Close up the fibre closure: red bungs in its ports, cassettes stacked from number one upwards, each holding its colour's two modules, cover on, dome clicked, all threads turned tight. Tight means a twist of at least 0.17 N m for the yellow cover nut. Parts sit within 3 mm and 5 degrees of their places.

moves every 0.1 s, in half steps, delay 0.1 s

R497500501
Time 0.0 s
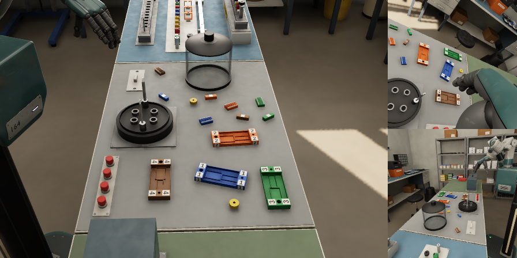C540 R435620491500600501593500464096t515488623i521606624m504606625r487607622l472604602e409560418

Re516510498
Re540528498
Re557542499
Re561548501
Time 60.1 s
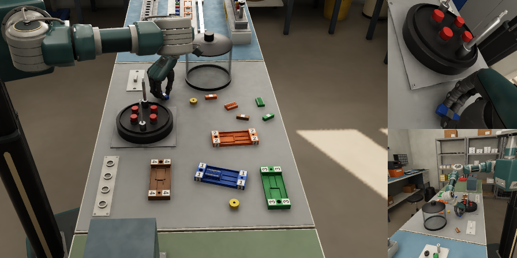C540 R472700538501600500427501432010t516533624i524558625m507557625r490540564l479539558e484618486

R524422452498492499500t501516495i498491497r500500497
R539436419500488500500l501501498
R552462394500484500500r500500497l500500498
R559484382500482500500
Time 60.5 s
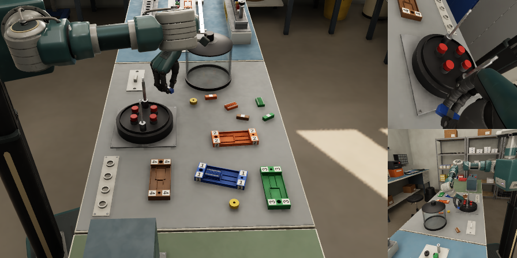C540 R479686526501600500432501427009t515533624i523558625m506557625r490540561l480539555e487609476

R559496382497480501500r500501497l500500498e501482409
R559500382497480501500e495480412
R559500382498480499500
R559500382498480499500r499501498l500501499
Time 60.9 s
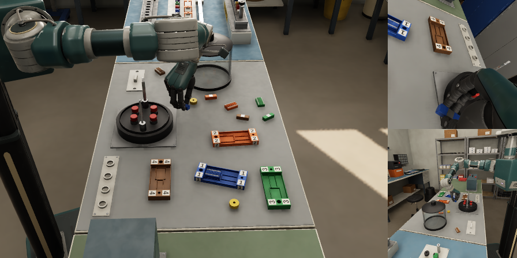C540 R492685500501600500443501418009t515533624i523558625m506557625r490541558l479539553e488604455

R558500381498480499500
R559500382498482499500
R560500380498482499500r500502499l500501499
R562500381498480499500e474496431
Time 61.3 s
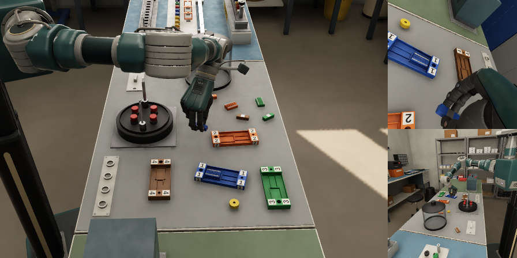C540 R505686475500600500455500411009t515533624i523558625m506557625r490542556l479540552e484603436

R559506382498480499500e471494437
R557524387499482497500e476506450
R553542397499484497500
R539546423498488499500e489528475
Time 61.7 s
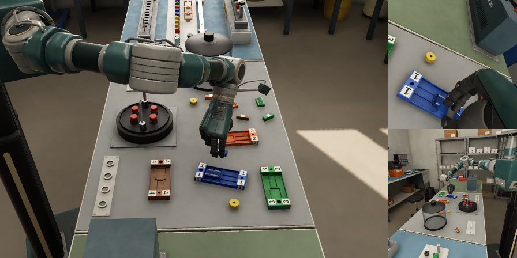C540 R518689450500600500468500405009t515533624i523558625m506557625r490543556l478541551e478602422

R522538455498492499500e494536484
R510520483
R502506496499498497500
hold
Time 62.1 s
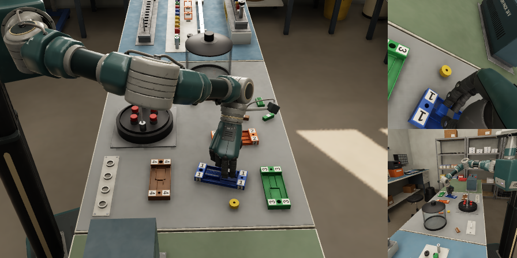C540 R523696441500600500472500404009t515533624i523558625m506557625r490543556l478541551e476608418

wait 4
R497498503
hold
hold
hold
R497508501499496502500
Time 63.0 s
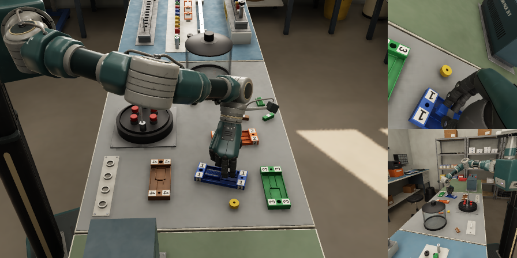C540 R523696441501600500473500404009t515533624i523558625m506557625r490543556l478541551e476608418

R498520499499494502500
R498524499
R497522501
R497512503
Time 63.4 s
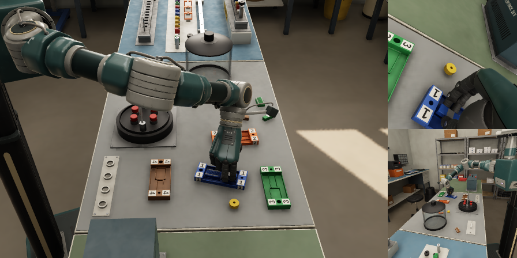C540 R523700441500600499475499403009t515533624i523558625m506557625r490543556l478541551e477609419

hold
hold
R498498504
R498494504502502501500
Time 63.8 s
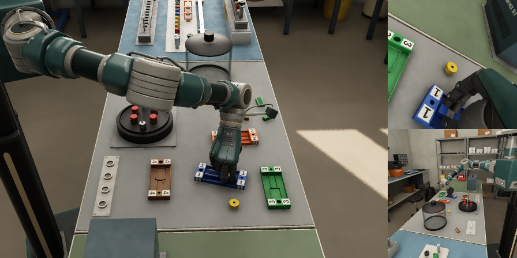C540 R523700441500600499475499403009t515533624i523557625m506557624r490543556l478541551e477610420

hold
R496498500
R496502500
R497506501
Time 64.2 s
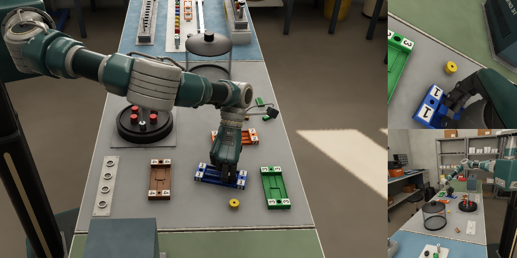C540 R523700441500600500474500403009t515533624i523557625m506557625r490543556l478541551e477610419

hold
Rt501517494m500494498l500501500
R497504501
hold
Rt500513496i499494498m500495499
Rt500504499i500498499m500498500
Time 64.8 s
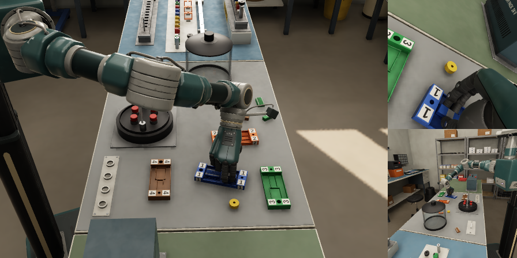C540 R523700441499600500474499403009t515533624i523557625m506557624r490543556l478542551e477610420

Rt500499500i500501500m500501500
Rt500499500i500502500
Rt500499500i500502500m500503500
Rt500499500i500503500m500504501
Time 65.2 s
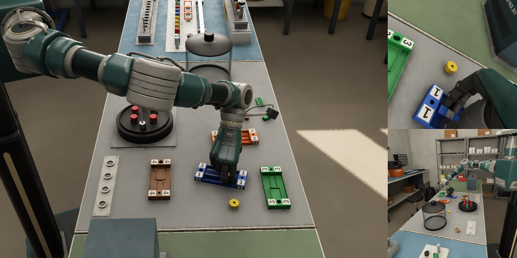C540 R523701441499600500474499403012t515530624i523559625m506557623r490543556l478542551e477610420

Rt500498499i500503500m500505501
Rm500505502
R497500501t500499500m500505502
R497492501t500501500m500505502
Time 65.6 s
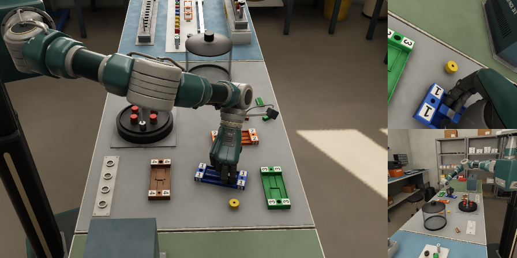C540 R523701441499600500474500403017t515529624i523562625m506559623r490543556l478542551e477610420

R497480501t500498500i500505500m500510502r500499502l500499501
R492466503t500492500i500511500m500513501r500498503l501497503
R486462507t500486500i500515500m500514500r500498506l500499503
R481472509499502497500t500483501i500517500m500515500r500499504l501499505
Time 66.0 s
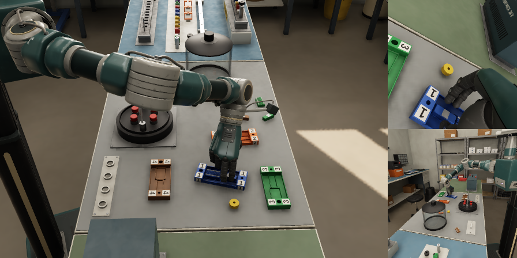C540 R522696442500600500474500403031t515524624i523570625m506571625r490542558l478540553e476609418

R476486509499504497500t500482500i500517500m500516500l501499504
R483496508t500488500r500500502l500500503
Rr500500502l500500502
Rr500500502l500500502
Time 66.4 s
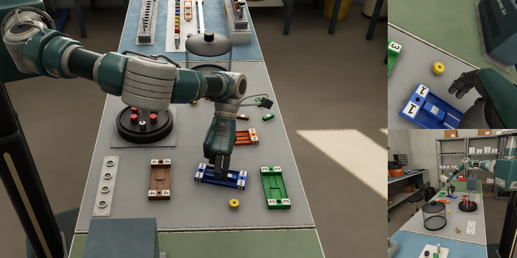C540 R519694443501600499473500404068t515505624i523588625m506589625r490541562l478540557e475607416

Rr500500502
Rr500500502
R497506497l501500501
R498514495502500501500t500504500i500497500m500497500r500499501
R497528497t500506500i500495500m500495500r500499501
